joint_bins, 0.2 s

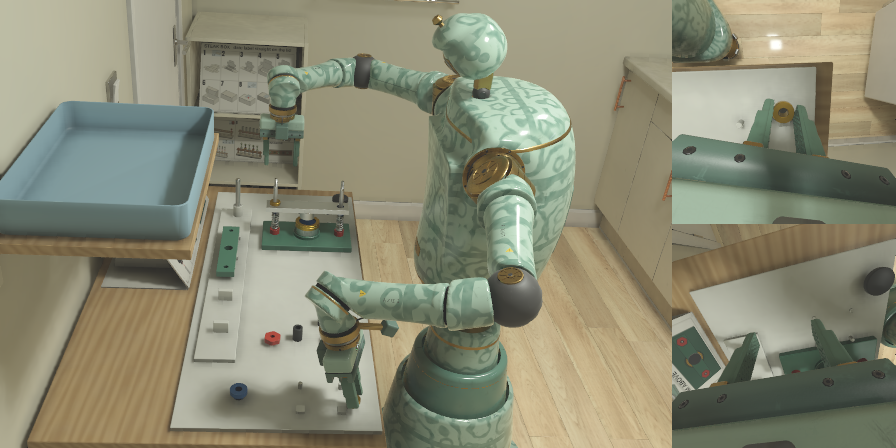R joints 90 54 -81 102 -131 116 99, 480 -285 142, 0 0 -100, -100 0 0, 64. L joints 51 84 -58 106 120 -113 -136, 334 487 49, -25 7 -97, 26 97 0, 25. Torso joints 347. Base. Camera 474 1469 964, -7 -86 -50, -100 5 7

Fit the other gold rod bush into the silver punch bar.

128 128 128 128 128 128 128 147 138 125 131 143 147 107 165 36 128 128 128 128
